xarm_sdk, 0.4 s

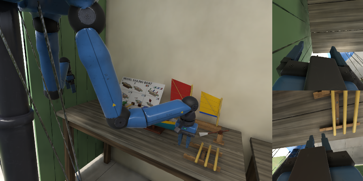R 498 -406 86, 17 6 -98, 26 -97 -1, 28. L 304 501 173, 22 7 -97, 1 -100 -7, 94. Base. Camera -177 -715 529, 68 68 -26, 72 -69 7
right.set_servo_cartesian([497.7, -405.9, 86.0, -179.4, -10.3, 14.9])
right.set_gripper_position(251)
left.set_servo_cartesian([303.8, 501.0, 173.0, -176.0, -12.9, -0.1])
left.set_gripper_position(850)
base.move(0.0, 0.0, 0.0)

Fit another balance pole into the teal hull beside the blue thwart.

right.set_servo_cartesian([508.3, -475.8, 58.4, -179.9, -10.3, 14.9])
left.set_servo_cartesian([303.7, 500.8, 173.0, -175.9, -12.9, -0.1])
